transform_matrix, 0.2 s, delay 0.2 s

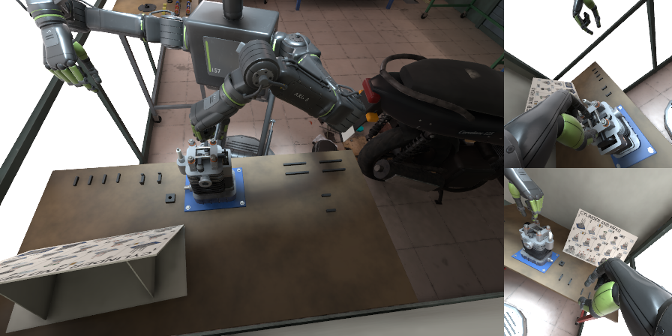R 405 -269 1093, -9 23 -97, 94 35 0, 11, tips 15 28 124, 15 66 126, 7 43 74, -10 40 66, -21 39 59. L 466 71 1055, 1 0 -100, -33 94 0, 12, tips 15 -27 124, 15 -66 125, 7 -43 74, -10 -40 66, -22 -39 60. Base. Camera 822 246 1498, -54 -10 -83, -24 97 3
right matrix: -0.338 0.937 -0.090 0.405 0.909 0.350 0.228 -0.269 0.245 -0.005 -0.970 1.093; gripper: 0.011; thumb: 0.015 0.028 0.124; index: 0.015 0.066 0.126; middle: 0.007 0.043 0.074; ring: -0.010 0.040 0.066; little: -0.021 0.039 0.059
left matrix: -0.942 -0.334 0.012 0.466 -0.334 0.943 0.001 0.071 -0.012 -0.003 -1.000 1.055; gripper: 0.012; thumb: 0.015 -0.027 0.124; index: 0.015 -0.066 0.125; middle: 0.007 -0.043 0.074; ring: -0.010 -0.040 0.066; little: -0.022 -0.039 0.060
base: 0.000 0.000 0.000

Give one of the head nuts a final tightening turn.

right matrix: -0.338 0.937 -0.091 0.405 0.909 0.350 0.228 -0.269 0.245 -0.005 -0.969 1.093; gripper: 0.012; index: 0.015 0.065 0.126; middle: 0.006 0.043 0.074; little: -0.021 0.040 0.059
left matrix: -0.806 -0.591 0.014 0.484 -0.591 0.806 -0.003 0.078 -0.009 -0.011 -1.000 1.054; middle: 0.006 -0.043 0.074; ring: -0.010 -0.040 0.067
